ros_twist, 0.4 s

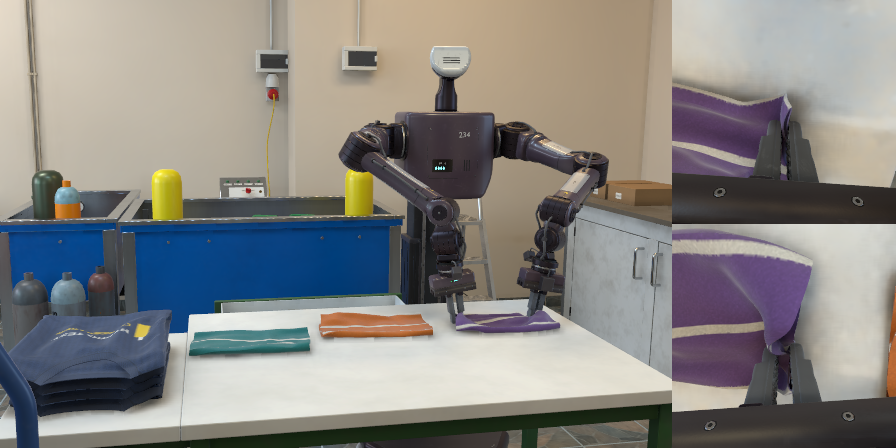R 520 -106 814, 1 16 -99, -3 -99 -16, 11. L 527 103 814, -1 -17 -98, 3 98 -17, 5. Base. Camera 2242 -712 1349, -97 16 -16, 16 99 0

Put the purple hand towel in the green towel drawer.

right_twist: {linear: {x: 0.005, y: -0.002, z: 0.021}, angular: {x: 0.00, y: 0.00, z: 0.00}}
right_gripper: {position: 0.006}
left_twist: {linear: {x: 0.003, y: 0.000, z: 0.023}, angular: {x: 0.00, y: 0.00, z: 0.00}}
left_gripper: {position: 0.000}
cmd_vel: {linear: {x: 0.000, y: 0.000}, angular: {z: 0.000}}
